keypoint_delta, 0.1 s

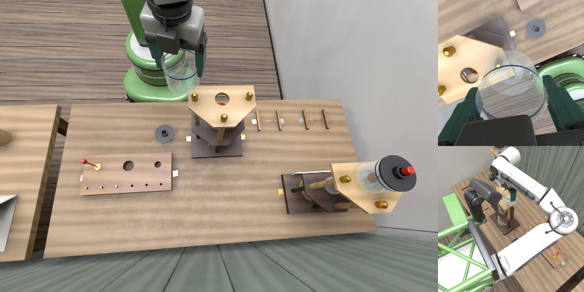R -60 358 304, -1 100 0, -98 -1 20, 80. Base. Camera 1541, 6 95 31, 100 -7 0

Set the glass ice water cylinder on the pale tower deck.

R553488501495501500504501498
